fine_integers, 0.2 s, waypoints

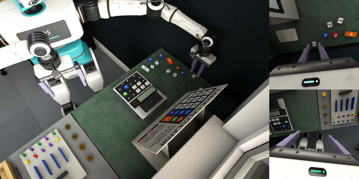R 373 8 254, 0 0 -100, 0 -100 0, 128. L 428 683 48, 1 0 -100, -96 -27 -1, 35. Base. Camera 874 121 905, -49 19 -85, 41 91 -3
37256,768,25447,-31411,9,-5,12800,42806,68300,4811,-25047,18921,-88,3523,0,0,0

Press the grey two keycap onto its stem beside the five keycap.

37260,773,25432,-31412,7,3,12800,42792,68311,4765,-25034,18888,-55,3523,1,5,1
